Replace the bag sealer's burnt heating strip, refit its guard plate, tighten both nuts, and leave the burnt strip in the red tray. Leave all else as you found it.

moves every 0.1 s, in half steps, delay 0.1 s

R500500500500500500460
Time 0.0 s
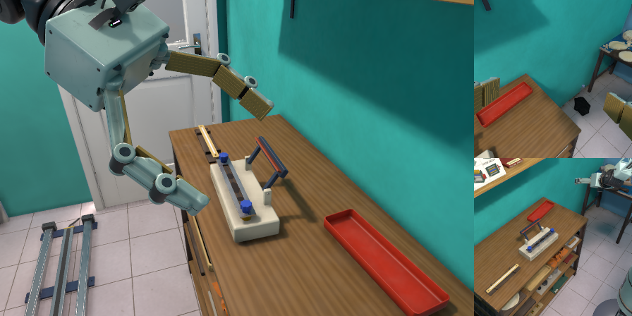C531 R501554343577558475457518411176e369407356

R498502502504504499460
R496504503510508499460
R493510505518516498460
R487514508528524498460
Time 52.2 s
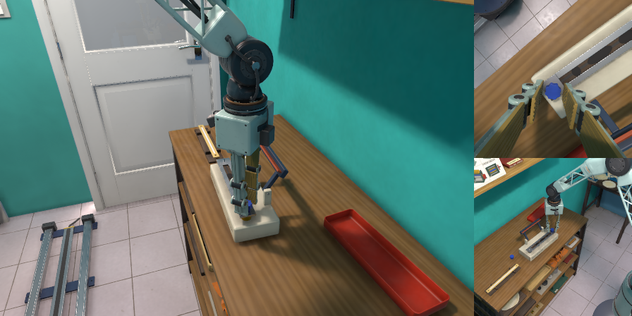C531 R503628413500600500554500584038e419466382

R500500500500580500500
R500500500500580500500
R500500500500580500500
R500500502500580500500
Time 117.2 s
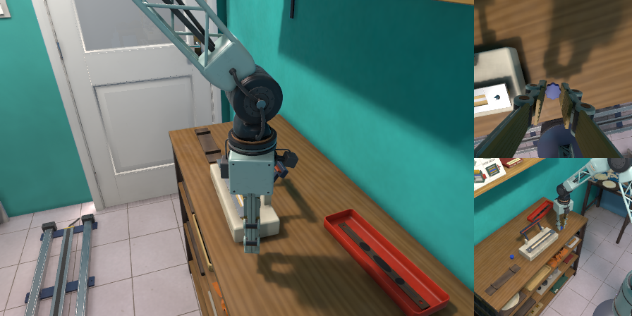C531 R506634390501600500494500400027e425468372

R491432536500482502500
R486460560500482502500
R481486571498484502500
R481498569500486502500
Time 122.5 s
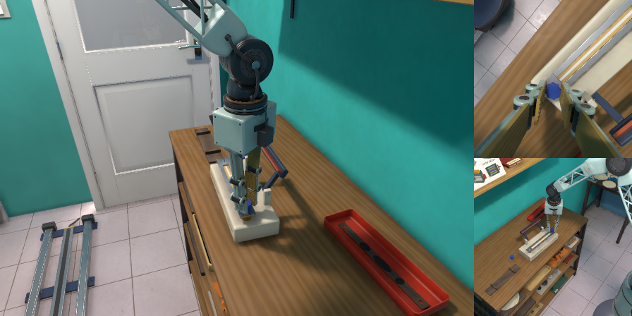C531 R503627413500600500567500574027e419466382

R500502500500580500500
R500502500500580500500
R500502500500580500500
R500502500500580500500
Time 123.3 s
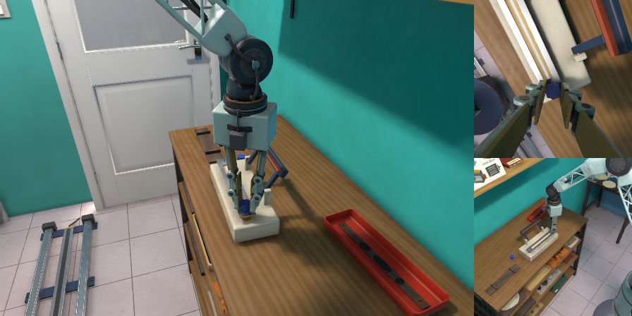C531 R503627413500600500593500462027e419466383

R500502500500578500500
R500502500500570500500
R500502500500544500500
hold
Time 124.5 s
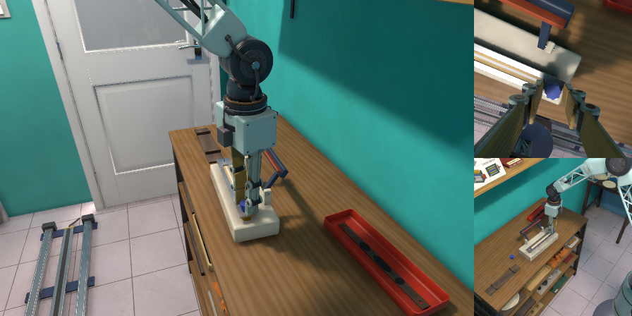C531 R503628413500600500552500415038e419466383

R500500500500428500500
R500500500500422500500
R500500500500420500500
R500500500500420500500
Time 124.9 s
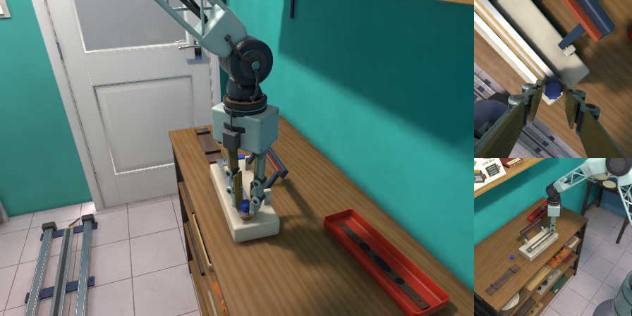C531 R503628413500600500587500450038e419466383

R500500500500420500500
R500500500500420500500
R500500500500420500500
R500500500500420500500
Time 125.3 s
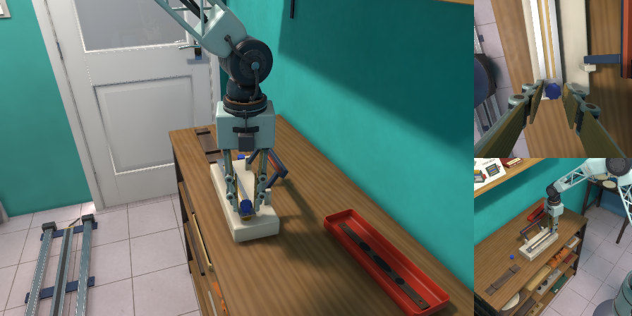C531 R503628413500600500600500509038e419466382

R500500500500420500500
R500500500500422500500
R500500500500420500500
R500500500500420500500
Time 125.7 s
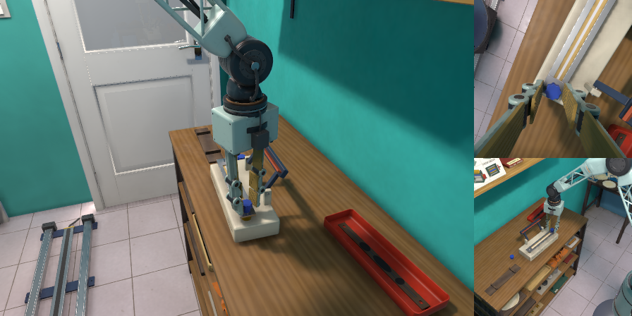C531 R503628413500600500577499564038e419466382

R500500500498420500500
R500500500498420500500
R500500500500420500500
R500500498500420500500
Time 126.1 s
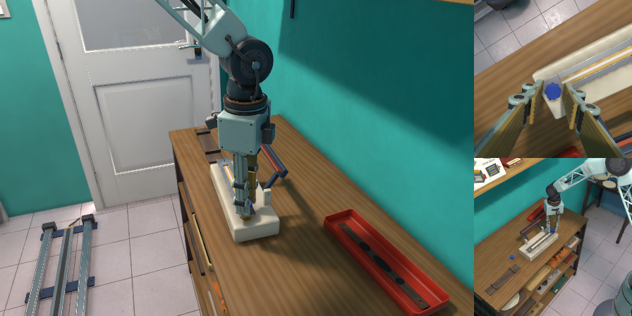C531 R503628413500600500526500597038e419466383

R500500500500420500500
R500500502500420500500
R500500500500420500500
R500500500500420500500
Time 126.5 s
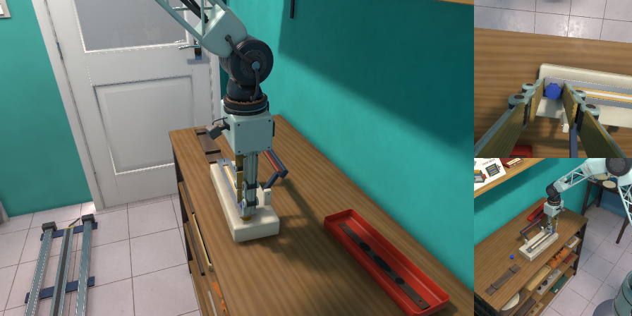C531 R503628413500600500466500594038e419466382

R500500500500420500500
R500500500500420500500
R500500500500422500500
R500500500500422500500
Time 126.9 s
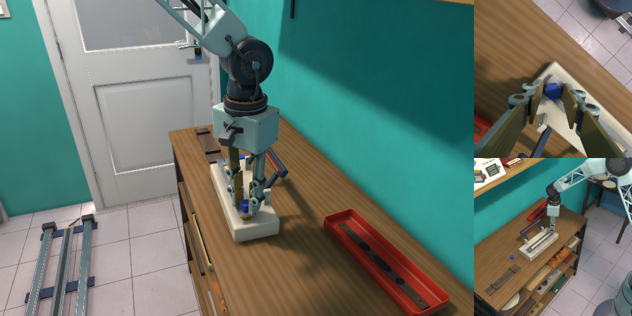C531 R503628413500600500418500557038e419466382

R500500500500420500500
R500500500500420500500
R500500500500420500500
R500500500500420500500
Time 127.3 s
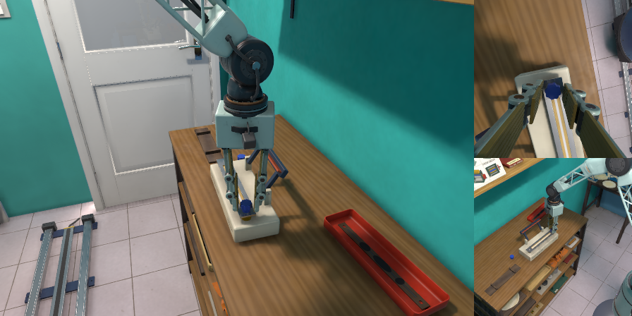C531 R503627413500600500400500500038e419466382

R500500500500420500500
R500500500500420500500
R500500500500420500500
R500500500500420500500
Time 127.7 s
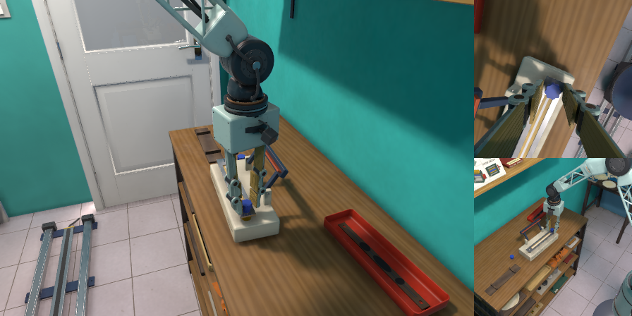C531 R503627413500600500418500442038e419466382

R500498500500420500500
R500498500500420500500
R500500500500420500500
R500502500500424500500
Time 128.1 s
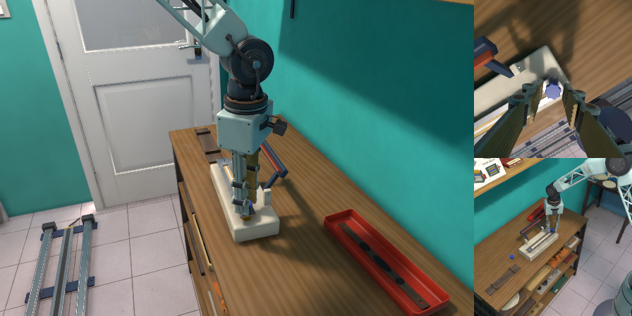C531 R503627413500600500466500406038e419466382

R500500500500430500500
R500500500500454500500
R500500500500482500500
hold
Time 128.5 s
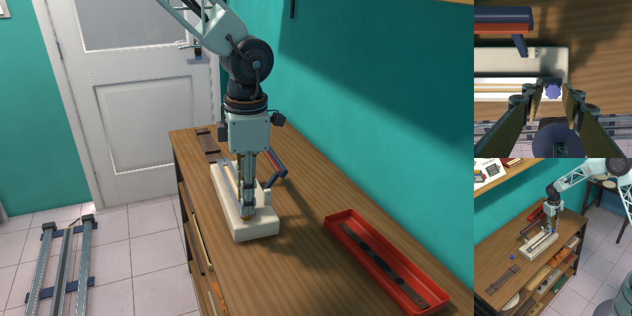C531 R503627413500600500515500401038e419466383

R500500500502502500462
hold
R500500498500500500500
R500500500
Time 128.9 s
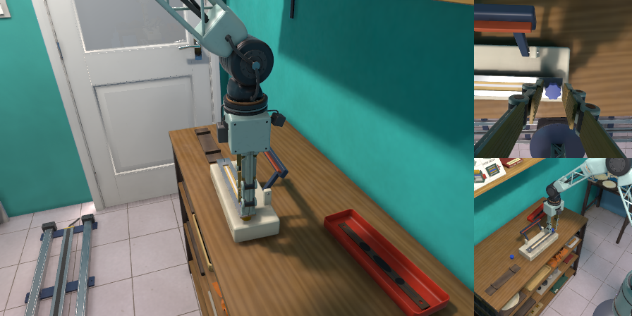C531 R503627413500600500516500401038e419466382

hold
hold
R500500500500502500500
R500500500500524500500
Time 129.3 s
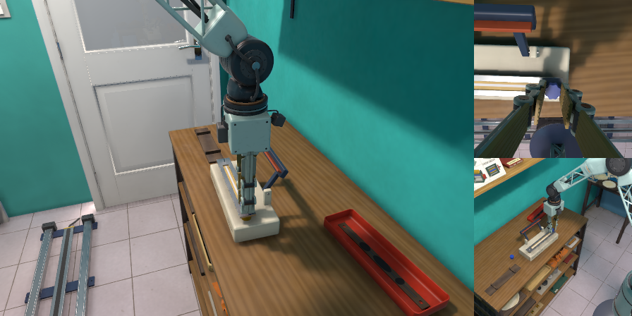C531 R503627413500600500516500401027e419466382

R500500500498554500500
R500500500500572500500
R500500500500576500500
R500500500498578500500
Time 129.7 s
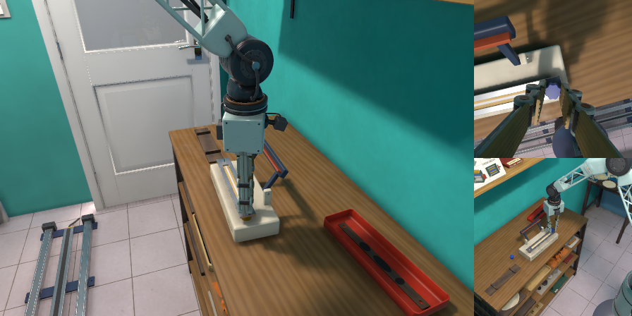C531 R503627413500600501481501402027e419466382

R500500500500580500500
R500500500500580500500
R500500500500580500500
R500500500500580500500
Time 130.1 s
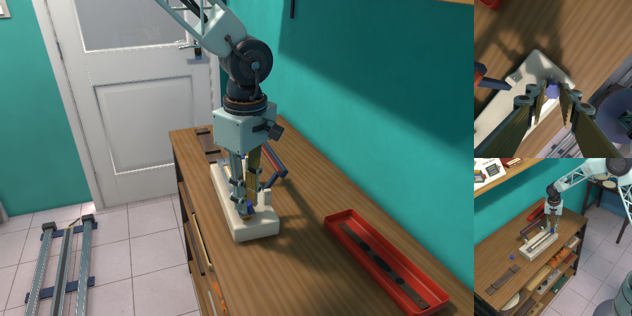C531 R503627413500600500429500430027e419466382

R500500500500580500500
R500500500500580502500
R500500500500580502500
R500500500500580500500
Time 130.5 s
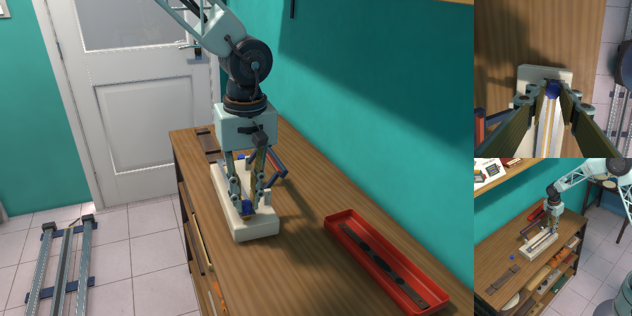C531 R503627413500600500401500483027e419466382

R500500500500580502500
R500500500500580502500
R500500500500580500500
R500500500500580502500
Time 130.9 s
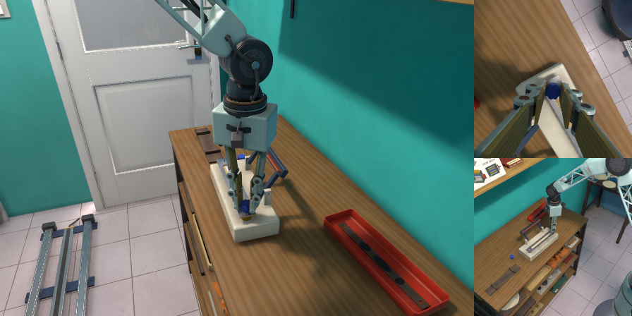C531 R503627413500600500410501543027e419466383

R500500500500580502500
R500500500500580500500
R500500500502580500500
R500500500502580500500
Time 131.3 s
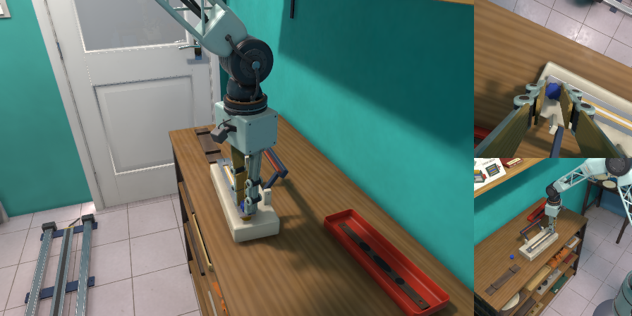C531 R503628413500600499450501587027e419466383

R500500500502580500500
R500500500502580500500
R500500500502580500500
R500500500502580500500
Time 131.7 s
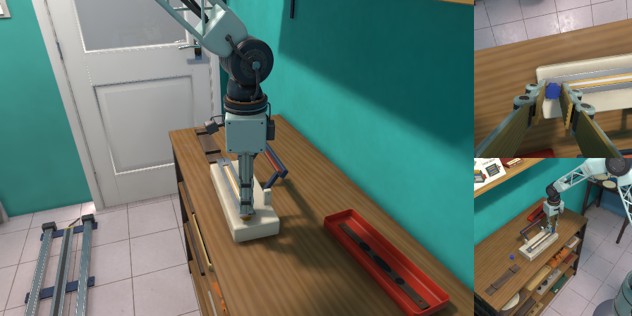C531 R503628413500600500509500600027e419466383

R500500500502582500500
R500500500502580500500
R500500500502580500500
R500500500502580500500
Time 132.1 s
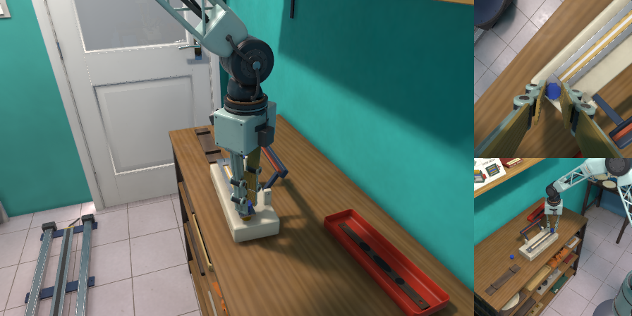C531 R503628413500600500565500576027e419466383

R500500500500580500500
R500500500500580500500
R500500500500580498500
R500500500500580498500
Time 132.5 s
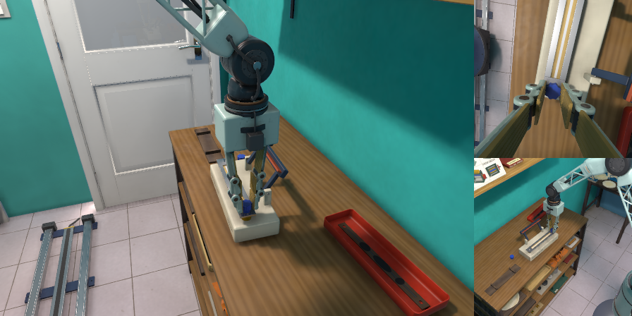C531 R503628413500600500597500525027e420466383

R500500500500580500500
R500500500500580498500
R500500500500580498500
R500500500500580500500
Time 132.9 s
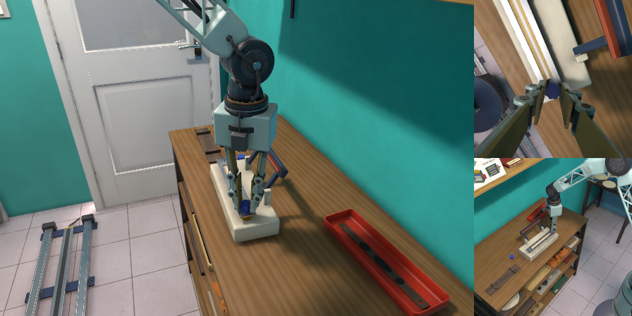C531 R503628413500600500594500465027e420466383

R500500500500576498500
R500500500500572498500
R500500500500550500500
R500500500500520500500
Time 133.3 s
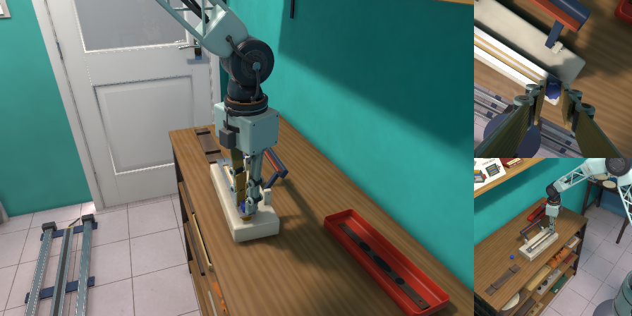C531 R503628413500600500559500419027e420466382

hold
hold
R500500500500500500511
hold
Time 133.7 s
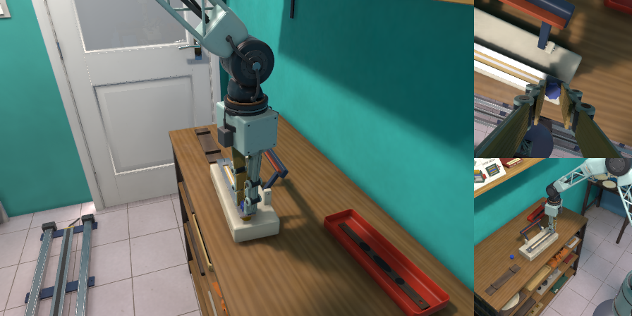C531 R503628413500600500552500414027e420466382

hold
hold
R500500500500492500500
R500500500500464500500
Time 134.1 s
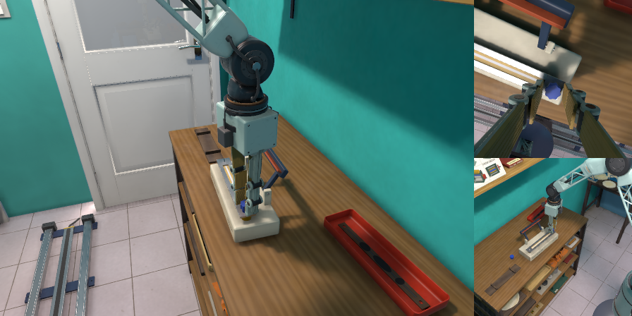C531 R503628413500600500552500415038e420466382

R500500500500438498500
R500500500500426498500
R500498500500420500500
R500500500500420500500
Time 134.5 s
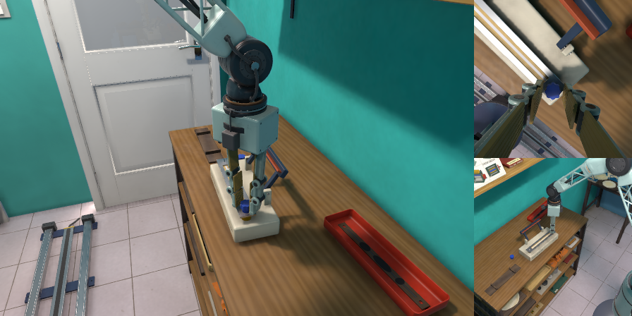C531 R503628413500600500585500447038e419466382

R500500500500420500500
R500500500500420500500
R500500500500420500500
R500500500500420500500
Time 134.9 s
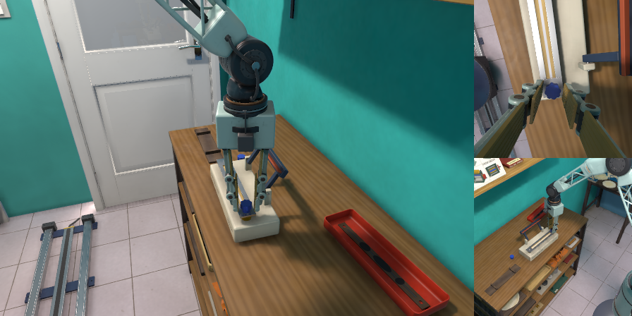C531 R503628413500600500600500506038e419466382

R500500500500420500500
R500500500500420500500
R500500500500420500500
R500500500500420500500
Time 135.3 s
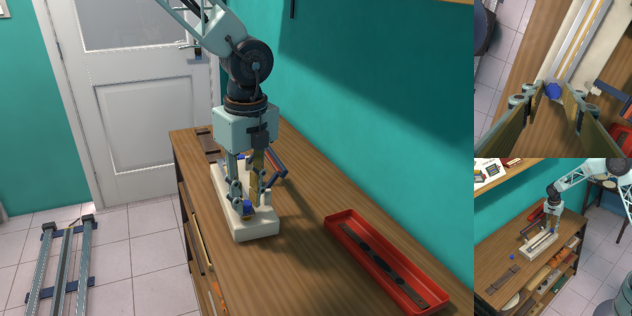C531 R503627413500600501578500562038e419466382

R500502500498420500500
R500500500500420500500
R500500500500422500500
R500500498500420500500
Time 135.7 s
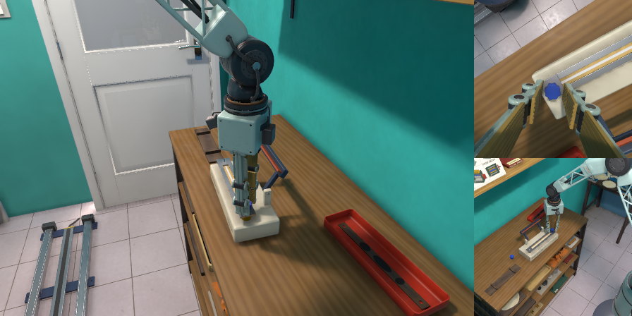C531 R503628413500600500529500596038e419466382

R500500502500420500500
R500500500500420500500
R500500500500420500500
R500500500500420500500
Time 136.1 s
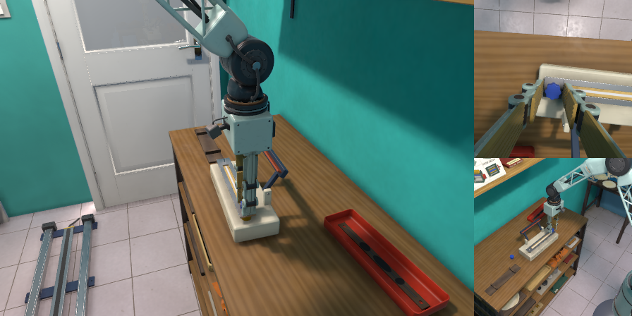C531 R503628413500600500468500595038e419466382

R500500500500420500500
R500500500500420500500
R500500500500420500500
R500500500500420500500
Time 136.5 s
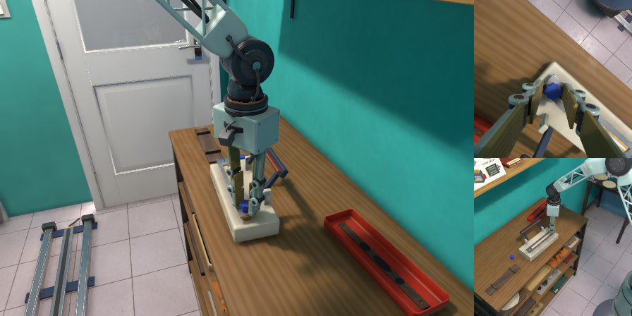C531 R503628413500600500420500559038e420466382

R500500500500420500500
R500500500500420500500
R500500500500422500500
R500500500500422500500
